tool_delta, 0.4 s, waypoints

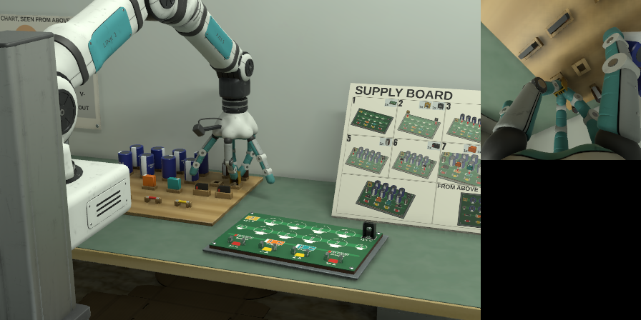R -18 561 1717, 0 100 0, 36 0 93, 5, tips 0 -11 146, 95 -31 142, 5 9 146, -6 9 146, -97 -32 142. Base. Camera 607, 0 30 96, 100 1 0

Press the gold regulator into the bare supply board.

R495493481500500500495t500513492i495501502m497490494r505490494l507502503
